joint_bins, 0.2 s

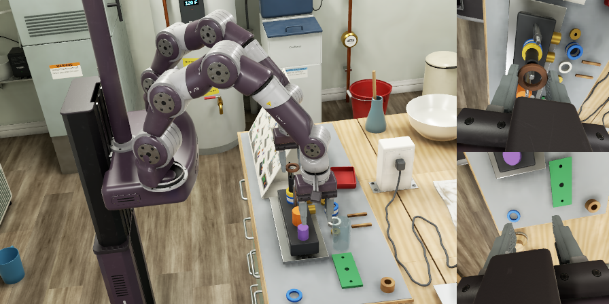R joints 22 23 25 92 1 40 -112, 440 -338 219, 1 1 -100, 100 -1 1, 53. L joints -36 30 27 79 0 43 126, 423 -76 201, 1 0 -100, 100 -1 1, 41. Torso joints 878. Base. Camera 221 -1419 1131, 1 84 -54, 99 -7 -9

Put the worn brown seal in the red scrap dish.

128 128 128 127 128 128 128 145 137 132 121 118 129 135 98 95 128 128 128 128
